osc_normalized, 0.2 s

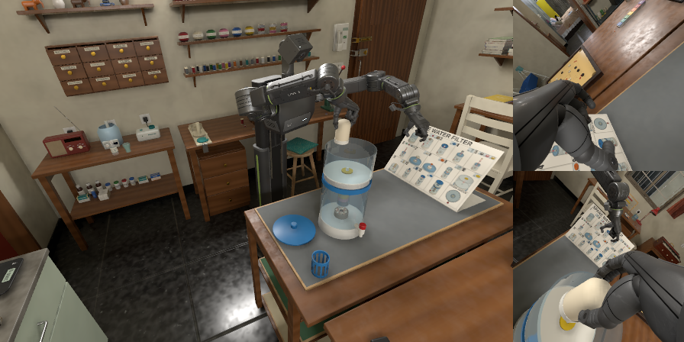R 531 -182 1217, -1 0 -100, 24 97 0, 43, tips 14 11 105, 20 66 105, 5 67 105, -8 36 47, -18 35 42. L 632 211 1064, 0 -1 -100, -97 26 0, 34, tips 13 -7 93, 13 -71 93, 5 -37 62, -8 -34 56, -18 -33 50. Base. Camera 1044 -946 1570, -70 50 -52, 61 79 -7

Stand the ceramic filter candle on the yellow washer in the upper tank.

[0.107, -0.012, -0.210, -0.006, 0.001, 0.021, 0.30, 0.000, 0.000, 0.000, 0.000, 0.000, 0.000, 0.000, 0.000, 0.000, 0.000, 0.000, 0.000, 0.000, 0.000, 0.000, 0.002, 0.002, -0.001, 0.000, 0.000, 0.000, 0.15, 0.000, 0.000, 0.000, 0.000, 0.000, 0.000, 0.000, 0.000, 0.000, 0.000, 0.000, 0.000, 0.000, 0.000, 0.000, 0.000, 0.000, 0.000]
